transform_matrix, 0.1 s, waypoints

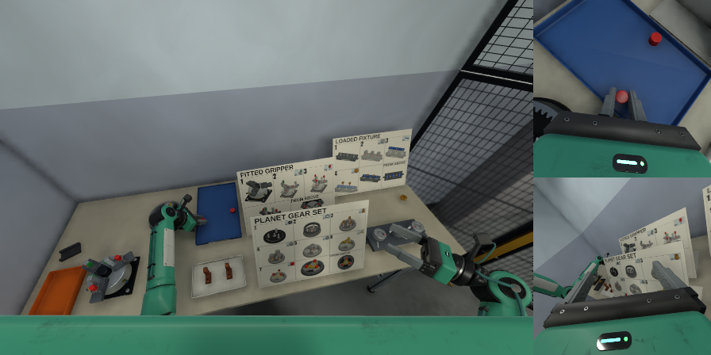R 364 -342 329, 61 79 -10, 69 -58 -43, 110. L 592 298 23, 42 -40 -82, -71 -71 -1, 23. Base. Camera 132 -1 833, 67 0 -75, 0 -100 0
right matrix: 0.395 0.690 0.606 0.364 -0.194 -0.582 0.789 -0.342 0.898 -0.429 -0.096 0.329; gripper: 0.110
left matrix: 0.573 -0.706 0.415 0.592 -0.581 -0.708 -0.402 0.298 0.578 -0.010 -0.816 0.023; gripper: 0.023
base: 0.000 0.000 0.000

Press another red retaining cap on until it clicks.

right matrix: 0.394 0.691 0.606 0.365 -0.194 -0.582 0.789 -0.341 0.899 -0.428 -0.095 0.329
left matrix: 0.582 -0.699 0.415 0.599 -0.575 -0.715 -0.398 0.332 0.575 -0.007 -0.818 0.065; gripper: 0.000
base: 0.000 0.000 -0.001
